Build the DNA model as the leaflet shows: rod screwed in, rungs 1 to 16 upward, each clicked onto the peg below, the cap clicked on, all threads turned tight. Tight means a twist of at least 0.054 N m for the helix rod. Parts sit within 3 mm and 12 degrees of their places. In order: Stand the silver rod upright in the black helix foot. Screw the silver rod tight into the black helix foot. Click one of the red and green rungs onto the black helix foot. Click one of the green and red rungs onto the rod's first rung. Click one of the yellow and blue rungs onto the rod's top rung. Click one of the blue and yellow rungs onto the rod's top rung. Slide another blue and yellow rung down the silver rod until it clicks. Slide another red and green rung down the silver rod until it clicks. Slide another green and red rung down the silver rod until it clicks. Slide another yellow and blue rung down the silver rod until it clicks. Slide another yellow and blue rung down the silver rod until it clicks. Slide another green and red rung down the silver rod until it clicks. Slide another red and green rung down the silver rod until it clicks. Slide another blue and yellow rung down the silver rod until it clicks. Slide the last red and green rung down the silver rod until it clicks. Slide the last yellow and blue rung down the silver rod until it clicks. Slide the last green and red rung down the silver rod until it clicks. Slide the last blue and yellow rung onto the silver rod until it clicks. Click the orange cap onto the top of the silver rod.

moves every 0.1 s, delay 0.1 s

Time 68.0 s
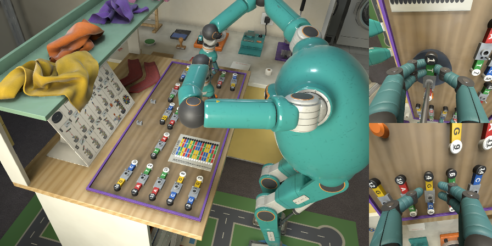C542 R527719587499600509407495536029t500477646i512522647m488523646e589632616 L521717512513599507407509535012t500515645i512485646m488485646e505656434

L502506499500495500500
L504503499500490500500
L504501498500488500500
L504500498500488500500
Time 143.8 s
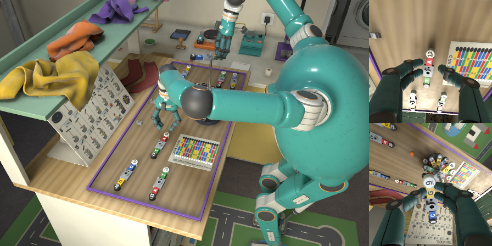C542 R534660532478597492514495401012t500485645i512514646m488514646e585607601 L480717486494600494594504466029t500524646i512478647m488477647e508637422

R504494476499511502500e492486481 L499503499500501500500
R499502487499505501500
R496504495
R497504499
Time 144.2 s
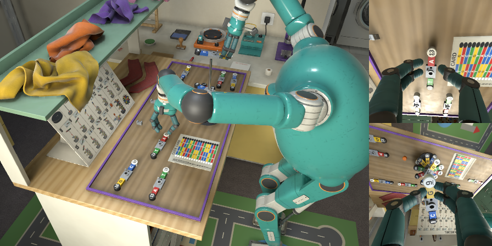C542 R537654522473596496496495400012t500485645i512514646m488514646e582600593 L479719485493600495592505462029t500524646i512478647m488477647e508638421

hold
hold
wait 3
R501500500
hold
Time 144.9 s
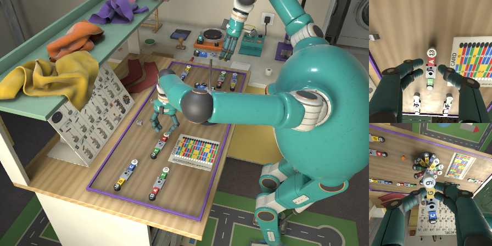C542 R537655521473596495496494400012t500485645i512514646m488514646e581601593 L479719485493600495592505462029t500524646i512478647m488477647e508638421

hold
R500505501499500501500
R499509501
R497506501499501499500
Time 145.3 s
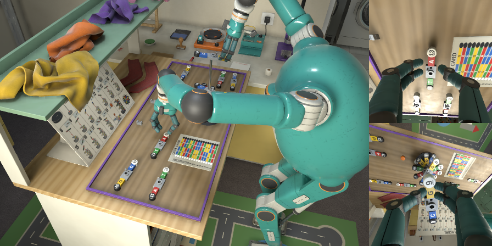C542 R537656521473596495496493400012t500485645i512514646m488514646e581601593 L479719485493600495592505462029t500524646i512478647m488477647e508638421

R495502500499501496500m500482492
R496500500500500491500
R497500500500499488500
R498502499500500490500
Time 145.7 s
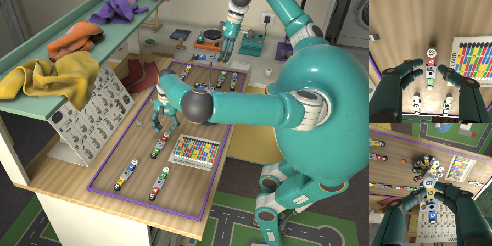C542 R535657522482598494495493400012t500485645i512514646m488514646e579603593 L479719485493600495592505462029t500524646i512478647m488477647e508638421

R499504500500500493500
hold
hold
hold
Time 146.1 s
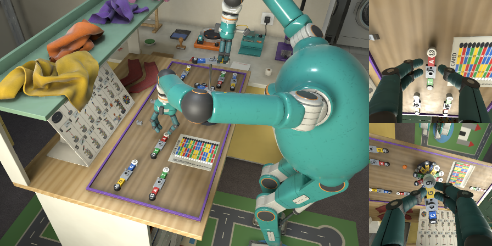C542 R535659522490599494495493400012t500485645i512514646m488514646e576604591 L479719485493600495592505462029t500524646i512478647m488477647e508638421

R500528500e496507502
R500557500e489517504 Le500497501
R500567500e484523504
R500560500e484523502
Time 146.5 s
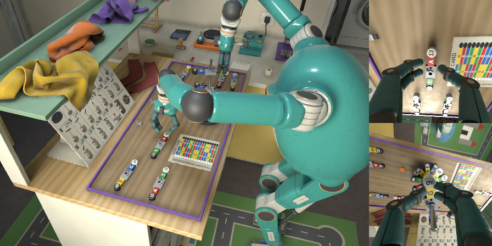C542 R535675521490599494495494400012t500485645i512514646m488514646e573608592 L479719485493600495592505462029t500524646i512478647m488477647e508637421

R501540500e490515501
R501519500t500516493i500486494m500486494
R500506500500500500500t500506498i500495498m500495498
R500504500t500499500i500501500m500501500
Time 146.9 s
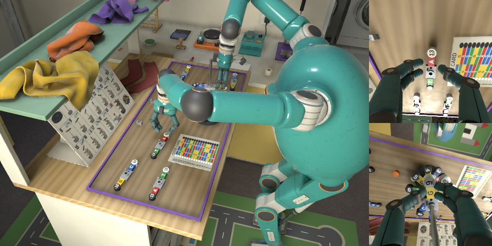C542 R536690521490599494495493400012t500485645i512514646m488514646e569615593 L479719485493600495592505462029t500524646i512478647m488477647e508637421

R500502500t500498500i500502500m500502500
Rt500497500i500503500m500503500
Rt500496500i500504500m500504500
Rt500494500i500507500m500506500
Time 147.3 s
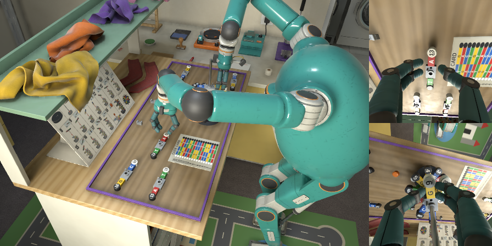C542 R536690521491599494495493400017t500482645i512516647m488517646e568615593 L479719485493600495592505462029t500524646i512478647m488477647e508637421

Rt500496500i500505500
R500497500
R500489500
R495485495501500503500
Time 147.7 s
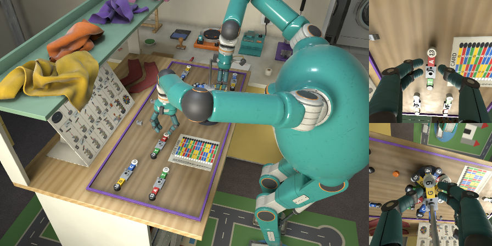C542 R536689521491599494495493400028t500477645i512522647m488522646e568615593 L479719485493600495592505462029t500524646i512478647m488477647e508637421

R484490483505499509500
R480498477507498512500
R487506485505498507500
R495511497
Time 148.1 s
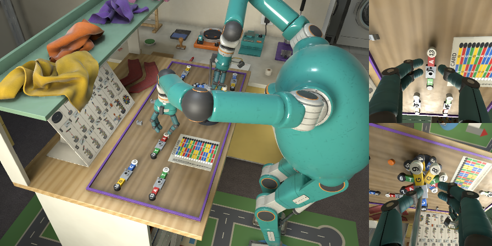C542 R530686516480598500497499400028t500477645i512522647m488522646e565611585 L479719485493600495592505462029t500524646i512478647m488477647e508637421

R498514502500500501500e497503499
R499517502
R499515500t500496502
Rt500495503
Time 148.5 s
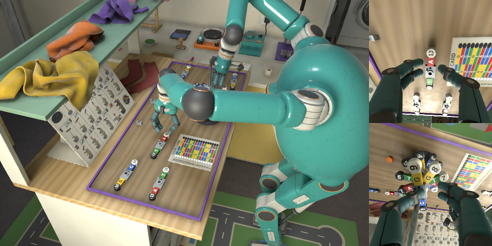C542 R529688515476597502497502400025t500480643i512522647m488522646e563611583 L479719485493600495592505462029t500524646i512478647m488477647e508637422

Rt500495504
Rt500495504
R499510501t500494505
R500499500
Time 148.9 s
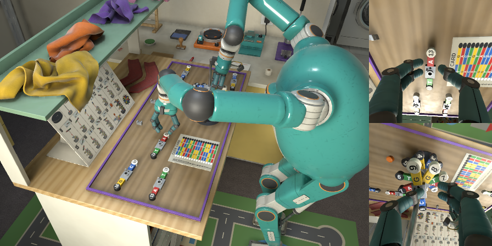C542 R529688515476597503497503400026t500479643i512522647m488522646e563611582 L479719485493600495592505462029t500524646i512478647m488477647e508637421

R502491502498501498500t500494504
R505489506498504499500t500495503
R512490514498510499500t500501499
R521492528498520498500t500503498e522491520
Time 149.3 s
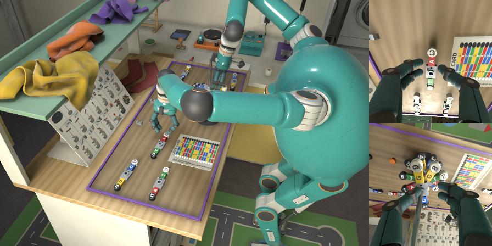C542 R530684516478597503493501400033t500472648i512522647m488522646e565610584 L479719485493600495592505462029t500524646i512478647m488477647e508637421

R526494540498528498500e531490527
R528498546499533498500t500502499
R524506549498536498500
R515517551498538498500
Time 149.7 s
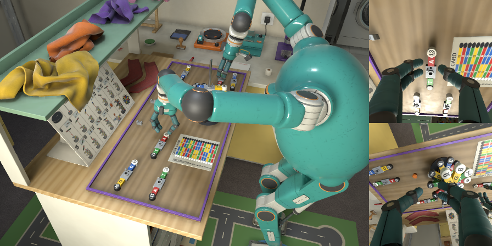C542 R542683534482598509451499413029t500476646i512522647m488523646e577607595 L479719485493600495592505462029t500524646i512478647m488477647e508637421

R506527550497538498500
R501533550497539498500e521519525
R499536550497539498500e521520524
R499538548497538500500e519523521
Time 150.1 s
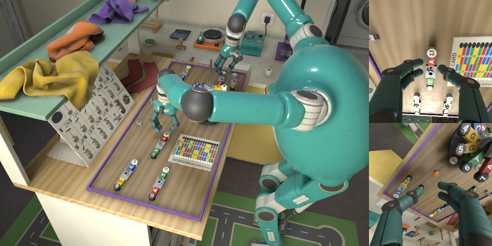C542 R545695557492599512410498456029t500476646i512522647m488523646e589614608 L479719485493600495592505462029t500524646i512478647m488477647e508637421

R499540546497537501500e518522518
R498540544497536501500e514519513
R498536538498532501500
R499526527499523501500
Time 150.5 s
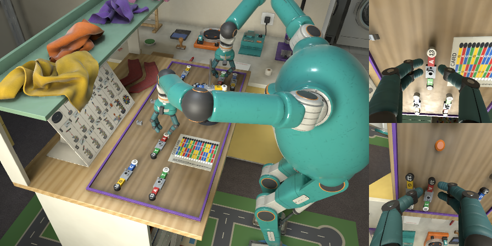C542 R544712577497599510401496510029t500476646i512522647m488523646e596623616 L479719485493600495592505462029t500524646i512478647m488477647e508637421

R500516516500514501500
R500507507
R500502501500501500500
hold
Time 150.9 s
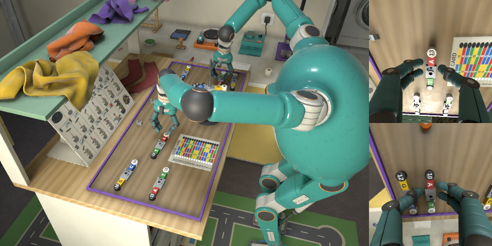C542 R544718583498599510404496528029t500476646i512522647m488523646e598627618 L479719485493600495592505462029t500524646i512478647m488477647e508637421

hold
hold
hold
R499499500
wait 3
R500511500
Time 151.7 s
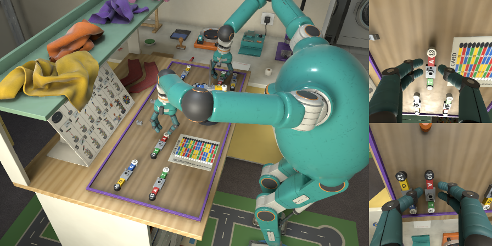C542 R544718583499599510404496528029t500476646i512522647m488523646e598627618 L479719485493600495592505462029t500524646i512478647m488477647e508637421

R500522500
R501522500
R500516500t500505500i500496500m500496500
R500511500t500506500i500495500m500495500
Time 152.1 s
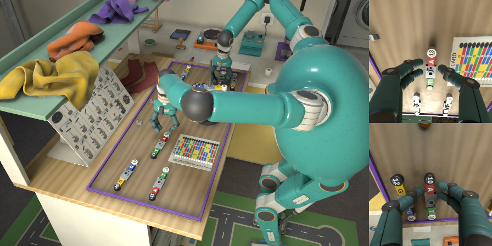C542 R544724583499599510404496528029t500476646i512522647m488523646e596630618 L479719485493600495592505462029t500524646i512478647m488477647e508637421

R500506500t500506500i500495500
R500503500t500506500i500495500m500495500
Rt500506500i500495500m500495500
Rt500501499i500499500m500495500
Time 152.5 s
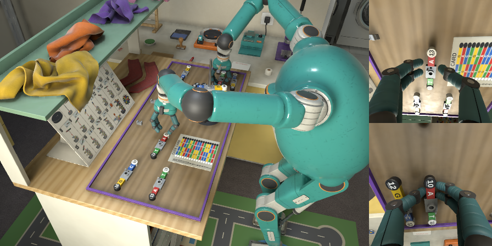C542 R544728583499599510404496528018t500482646i512518647m488518646e594631618 L479719485493600495592505462029t500524646i512478647m488477647e508637421

Rt500503499i500498499m500499500
Rt500511495i500492497m500494497
Rt500520491i500486495m500488495
R500500500t500525487i500481492m500483492
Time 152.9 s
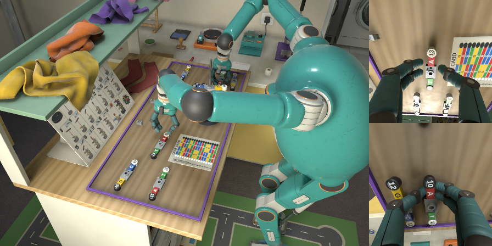C542 R544728583499600510404496528014t500484646i512516647m488515646e594631618 L479719485493600495592505462029t500524646i512478647m488477647e508637421

R500495500t500524488m500483493
R500489499t500523489
R498480496500502500500
R494471491501504500500e499485495
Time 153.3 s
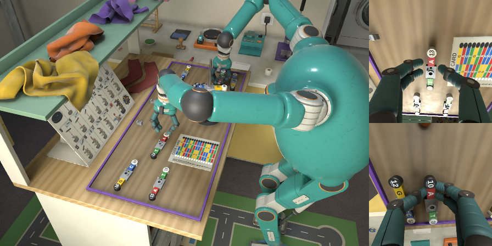C542 R544725582499600510404496528012t500486645i512516646m488515646e595630618 L479719485493600495592505462029t500524646i512478647m488477647e508637421

R487463482502507499500
R481459473503511498500
R477455466504513498500
R476454464504514498500
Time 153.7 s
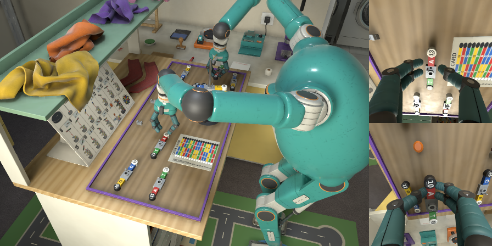C542 R539710575501599513408496538012t500486645i512516646m488515646e590623613 L479719485493600495592505462029t500524646i512478647m488477647e508637421

R476454462503512498500e469475466
R476454461503510499500e472474463
R477455460502508499500
R478455460501506499500
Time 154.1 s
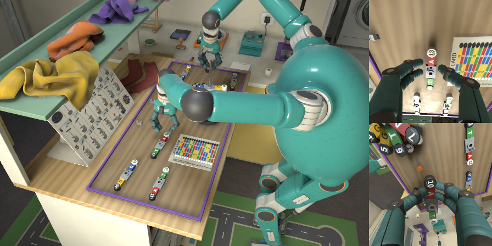C542 R527687557506598518417495555012t500486645i512516646m488515646e577613599 L479719485493600495592505462029t500524646i512478647m488477647e508637421

R478456460501505499500
R478456460501505499500
R478456460501505499500e483484454
R479456459502506499500
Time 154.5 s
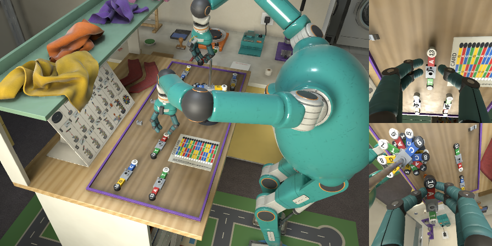C542 R517668539509598518422496562012t500486645i512516646m488515646e567606582 L479719485493600495592504462029t500524646i512478647m488477647e508637421

R484462457502510499500
R489472456502514499500
R499487462502516498500
R507500471502516498500
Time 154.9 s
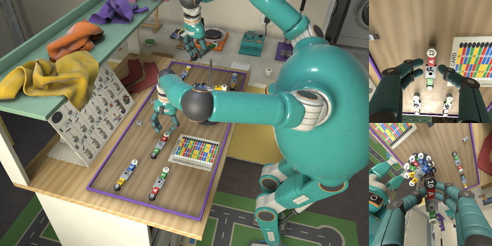C542 R511653520515597519433495574012t500486645i512516646m488515646e560602560 L479719485493600495592504462029t500524646i512478647m488477647e508637421

R508506485502511499500
R506506496501505499500t500522490m500482492e502498498
hold
hold
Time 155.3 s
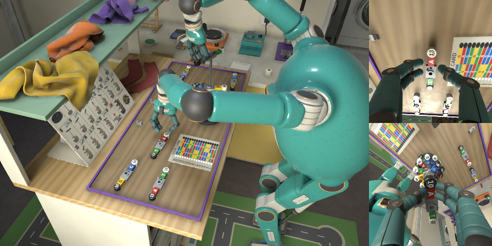C542 R514655514520596519444495583012t500486645i512516646m488515646e559602553 L479719485493600495592505462029t500524646i512478647m488477647e508637421

hold
R501505501503500500500
R502509501505501500500
R503507501503500501500
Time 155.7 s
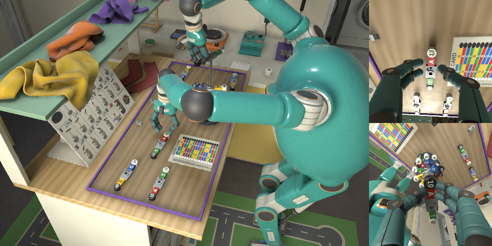C542 R514656515520596522444492583012t500486645i512516646m488515646e559602553 L479719485493600495592505462029t500524646i512478647m488477647e508637421

R504503503499500503500
R504500503495500507500
R502499502493500510500
R501501501494500508500
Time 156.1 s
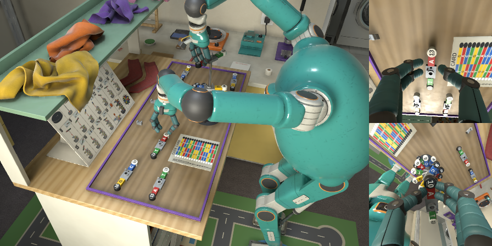C542 R516658515514597520445491583012t500486645i512516646m488515646e560600557 L479719485493600495592505462029t500524646i512478647m488477647e508637421

R501504500496500505500
R500503500498500503500
hold
hold
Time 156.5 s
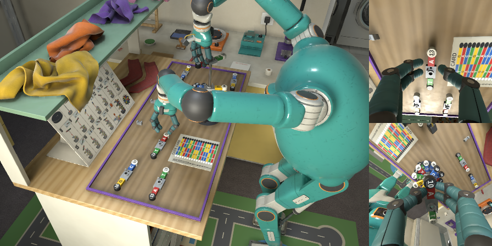C542 R516659515505599514446491584012t500486645i512516646m488515646e563598563 L479719485493600495592505462029t500524646i512478647m488477647e508637421

hold
R500525500
R499549500499500500500e490514506
R499558501e488517504
R500552500
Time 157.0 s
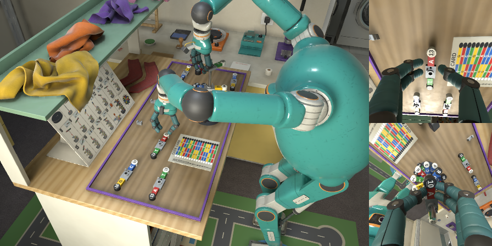C542 R516669515505599513446491584012t500486645i512516646m488515646e561602564 L479719485493600495592504462029t500524646i512478647m488477647e508637421

R500535500
R500516500t500517493i500486494m500486494
R500507499t500506498i500495498m500495498
R500504500t500499500i500501500m500501500
